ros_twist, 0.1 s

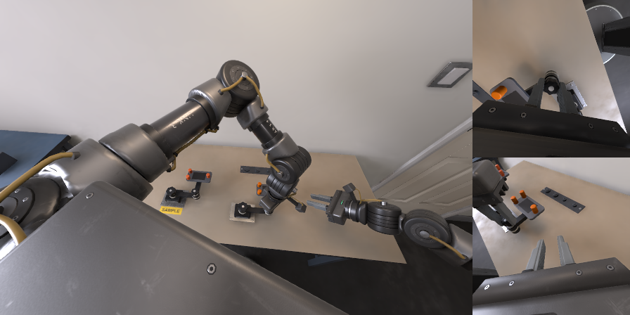R 478 -131 109, 21 77 -60, 97 -26 1, 25. L 388 8 84, 0 0 -100, -91 42 0, 27. Head 25 52. Camera 118 32 701, 56 27 -78, 43 -90 0

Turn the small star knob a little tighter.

right_twist: {linear: {x: 0.000, y: 0.000, z: 0.000}, angular: {x: 0.00, y: 0.00, z: 0.00}}
right_gripper: {position: 0.025}
left_twist: {linear: {x: 0.007, y: 0.003, z: 0.000}, angular: {x: 0.00, y: 0.00, z: -1.22}}
left_gripper: {position: 0.017}
head: {pan: 0.00, tilt: 0.00}
